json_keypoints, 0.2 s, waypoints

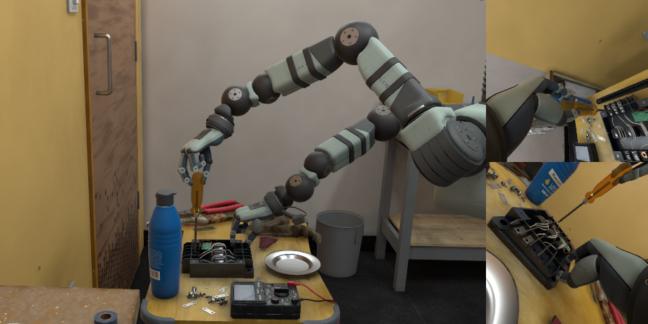R 523 265 31, 22 22 -95, 64 70 31, 7, tips 13 25 104, 13 51 106, 6 38 53, -9 36 46. L 554 382 209, -15 11 -98, -40 -92 -4, 16, tips 13 -25 104, 19 -51 105, 4 -55 105, -9 -36 47. Camera -259 1230 566, 61 -75 -26, -77 -63 3
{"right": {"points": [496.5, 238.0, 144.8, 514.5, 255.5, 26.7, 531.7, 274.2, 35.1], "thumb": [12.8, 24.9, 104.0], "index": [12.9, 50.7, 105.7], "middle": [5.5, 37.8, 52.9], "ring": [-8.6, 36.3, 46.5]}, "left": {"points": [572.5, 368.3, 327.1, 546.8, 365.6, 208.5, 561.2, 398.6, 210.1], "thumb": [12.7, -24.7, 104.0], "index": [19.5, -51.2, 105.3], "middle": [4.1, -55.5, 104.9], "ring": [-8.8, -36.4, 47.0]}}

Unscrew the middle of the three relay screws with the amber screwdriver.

{"right": {"points": [496.7, 238.0, 141.6, 516.9, 257.7, 24.5, 529.7, 271.7, 30.8], "thumb": [15.4, 44.9, 97.1], "index": [17.9, 26.2, 94.0], "middle": [5.5, 37.8, 52.7], "ring": [-8.6, 36.3, 46.4]}, "left": {"points": [559.5, 360.0, 326.3, 541.4, 373.3, 207.9, 558.4, 386.5, 208.8], "thumb": [12.6, -42.5, 98.1], "index": [19.6, -48.1, 103.9], "middle": [4.3, -42.3, 99.6]}}
